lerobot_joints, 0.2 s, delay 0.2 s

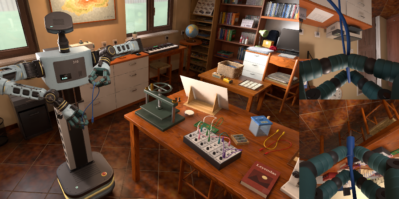R joints 110 53 -121 122 79 -33 -59, 484 -80 1053, 39 52 -76, -70 70 12, 5, tips 19 -9 131, 19 12 131, -19 5 130, -19 -5 130. L joints 116 42 -96 109 -99 41 126, 551 -7 1287, 61 -61 -50, 71 71 0, 0, tips 19 4 109, 19 -7 109, -19 -6 129, -19 7 129. Torso joints 780. Base. Camera 1485 -368 1730, -71 52 -47, 59 81 0
{"right_j1.pos": 110.2, "right_j2.pos": 53.5, "right_j3.pos": -121.1, "right_j4.pos": 121.8, "right_j5.pos": 78.6, "right_j6.pos": -32.6, "right_j7.pos": -59.0, "right_grip.pos": 4, "right_thumb_x.pos": 18.6, "right_thumb_y.pos": -8.6, "right_thumb_z.pos": 131.0, "right_index_x.pos": 18.6, "right_index_y.pos": 12.3, "right_index_z.pos": 130.6, "right_middle_x.pos": -18.6, "right_middle_y.pos": 5.3, "right_middle_z.pos": 130.0, "right_ring_x.pos": -18.6, "right_ring_y.pos": -5.1, "right_ring_z.pos": 130.0, "left_j1.pos": 116.0, "left_j2.pos": 41.7, "left_j3.pos": -95.9, "left_j4.pos": 109.2, "left_j5.pos": -98.7, "left_j6.pos": 40.6, "left_j7.pos": 126.0, "left_grip.pos": 0, "left_thumb_x.pos": 18.6, "left_thumb_y.pos": 3.9, "left_thumb_z.pos": 109.4, "left_index_x.pos": 18.6, "left_index_y.pos": -6.8, "left_index_z.pos": 109.3, "left_middle_x.pos": -18.6, "left_middle_y.pos": -6.3, "left_middle_z.pos": 129.2, "left_ring_x.pos": -18.6, "left_ring_y.pos": 6.9, "left_ring_z.pos": 129.4, "t1.pos": 780.1, "forward.pos": 0.0, "left.pos": 0.0, "turn_left.pos": 0.0}

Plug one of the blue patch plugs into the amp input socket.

{"right_j1.pos": 110.2, "right_j2.pos": 53.4, "right_j3.pos": -121.1, "right_j4.pos": 121.9, "right_j5.pos": 78.6, "right_j6.pos": -32.6, "right_j7.pos": -58.8, "right_grip.pos": 0, "right_thumb_x.pos": 18.6, "right_thumb_y.pos": 7.3, "right_thumb_z.pos": 123.1, "right_index_x.pos": 18.6, "right_index_y.pos": -11.8, "right_index_z.pos": 117.6, "right_middle_x.pos": -18.6, "right_middle_y.pos": -15.2, "right_middle_z.pos": 117.9, "right_ring_x.pos": -18.6, "right_ring_y.pos": 15.2, "right_ring_z.pos": 117.9, "left_j1.pos": 116.0, "left_j2.pos": 41.8, "left_j3.pos": -95.8, "left_j4.pos": 109.3, "left_j5.pos": -98.7, "left_j6.pos": 40.6, "left_j7.pos": 126.0, "left_grip.pos": 0, "left_thumb_x.pos": 18.6, "left_thumb_y.pos": -9.8, "left_thumb_z.pos": 97.3, "left_index_x.pos": 18.6, "left_index_y.pos": 13.8, "left_index_z.pos": 87.4, "left_middle_x.pos": -18.6, "left_middle_y.pos": -2.8, "left_middle_z.pos": 127.7, "left_ring_x.pos": -18.6, "left_ring_y.pos": 3.3, "left_ring_z.pos": 128.0, "t1.pos": 780.1, "forward.pos": 8.6, "left.pos": -3.9, "turn_left.pos": 1.0}
